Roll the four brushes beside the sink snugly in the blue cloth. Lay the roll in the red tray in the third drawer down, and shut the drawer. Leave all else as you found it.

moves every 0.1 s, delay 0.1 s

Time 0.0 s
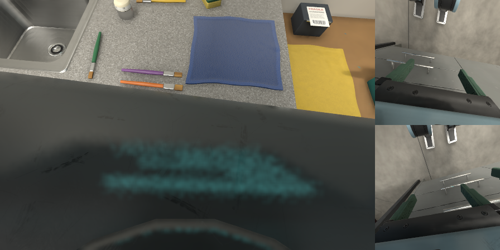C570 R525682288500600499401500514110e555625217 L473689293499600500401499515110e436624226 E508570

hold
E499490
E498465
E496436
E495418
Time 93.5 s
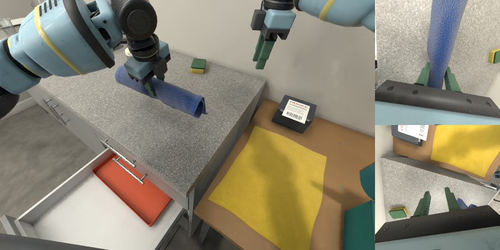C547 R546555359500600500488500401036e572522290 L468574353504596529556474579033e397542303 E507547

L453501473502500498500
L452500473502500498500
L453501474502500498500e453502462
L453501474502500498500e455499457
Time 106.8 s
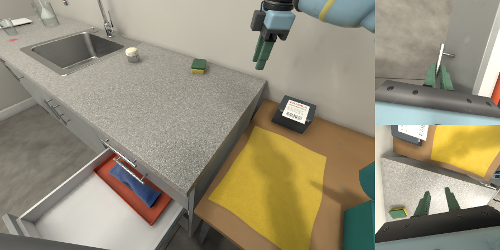C547 R546556359500600500488500401036e573522290 L356702252494590542555467577012e355576240 E507547

L530501542507500495500
L534501547508499495500e506508512
L535501549508499495500e507509514
L535501550508499494500
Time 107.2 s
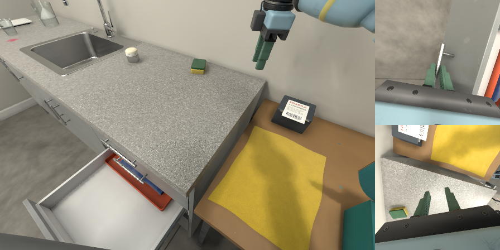C547 R546556359500600500488500401036e572522290 L369702269499587550553458573012e357579244 E507547

L534500548507500494500
L534500548507499495500
L535500549507499495500
L535500549508499495500
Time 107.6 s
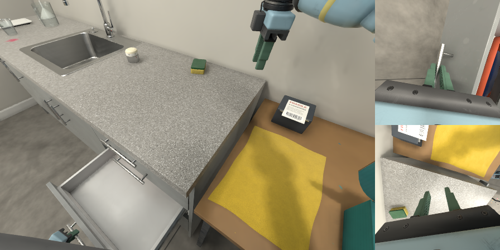C547 R546556359500600500488500401036e572522290 L382702288505582557550448569012e360583248 E507547

L534500548507499495500e514515517
L533500547507500495500e516515518
L533500547507500494500e517516517
L534500548507500494500
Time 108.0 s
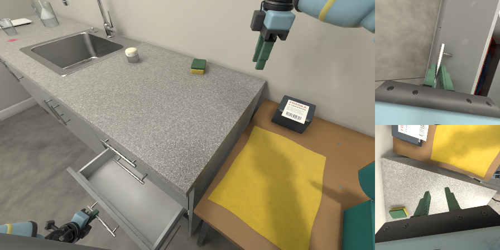C547 R546556359500600500488500401036e572522290 L396702307510576564547439564012e366589256 E507547

L533499548507499495500
L533499547507499495500
L531499544507499495500
L529499541507499495500
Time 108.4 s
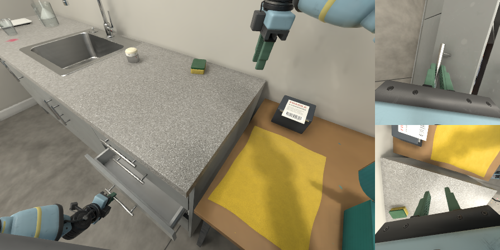C547 R546556359500600500488500401036e572522290 L410702326515569571543431559012e375597262 E507547

L524499535506499496500e522513514
L520499529505499497500
L514499522503500497500
L510499516503500498500
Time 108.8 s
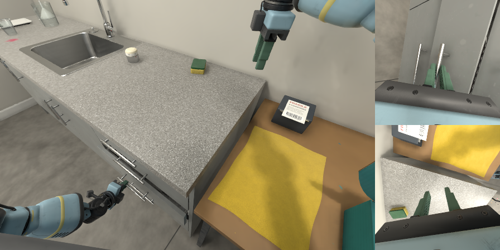C547 R546556359500600500488500401036e572522290 L419702338518564575539426554012e384601267 E507547

L506499511
L504499508502499499500
L502499504
L501499504
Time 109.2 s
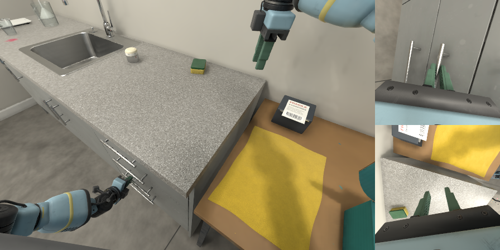C547 R546556359500600500488500401036e572522290 L422702342519562576538424553012e387603268 E507547

L503499505
L503499507
hold
L503499507
hold
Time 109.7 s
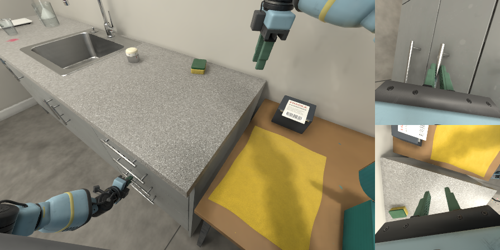C547 R546556359500600500488500401036e573522290 L422702343519562576538424553012e387603268 E507547

hold
L500500501500500500500
hold
hold
L501500501
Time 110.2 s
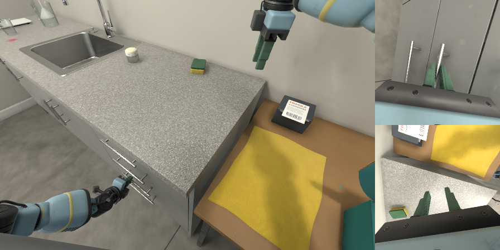C547 R546556359500600500488500401036e572522290 L422702342519562576538424553012e387603268 E507547

L500500500
hold
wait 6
L500500500500500500522
L501500503
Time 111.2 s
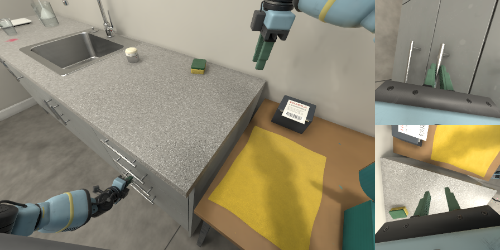C547 R546556359500600500488500401036e572522290 L422702342519562576538424553012e387603268 E507547

L503500505501500499500
L503500503
L501500500
hold
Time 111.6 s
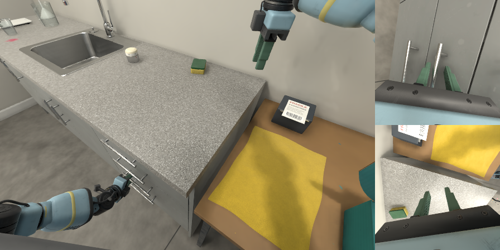C547 R546556359500600500488500401036e572522290 L423702344519561577537423552034e388603268 E507547

L499499499
L498494492
L496487483
L495484479
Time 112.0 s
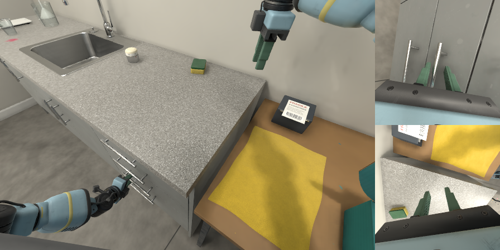C547 R546556359500600500488500401036e572522290 L422699340519562577537423552034e384601267 E507547

L494483478
L492483477
L490481476
L488480474
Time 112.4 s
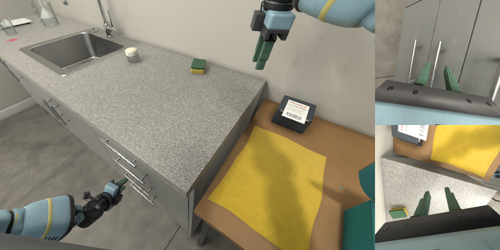C547 R546556359500600500488500401036e572522290 L418691330519562577538424552034e373594262 E507547

L486479472e477478488
L485479472
L486479474
L491487483
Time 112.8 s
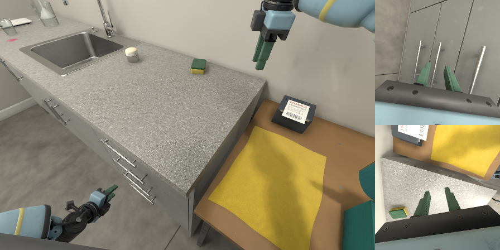C547 R546556359500600500488500401036e572522290 L412682318519562577538424552034e364584256 E507547

L497495494
hold
hold
hold
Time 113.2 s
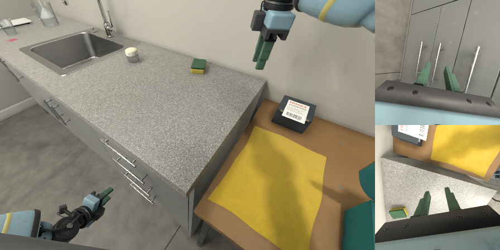C547 R546556359500600500488500401036e572522290 L411681317519561577538423552034e363583255 E507547

hold
hold
hold
hold
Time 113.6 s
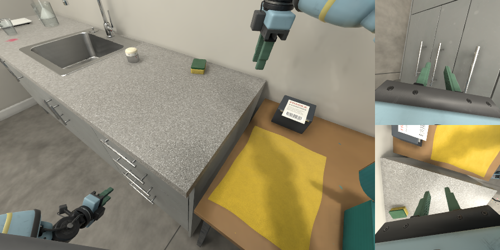C547 R546556359500600500488500401036e572522290 L411681317519561577538423552034e363583255 E507547

hold
hold
hold
hold
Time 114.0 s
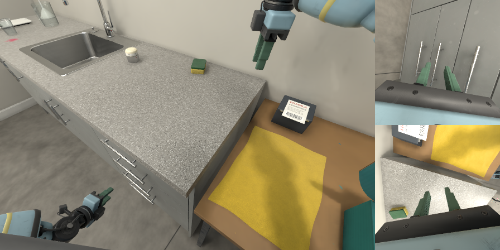C547 R546556359500600500488500401036e572522290 L411681317519561577538423552034e363583255 E507547

done
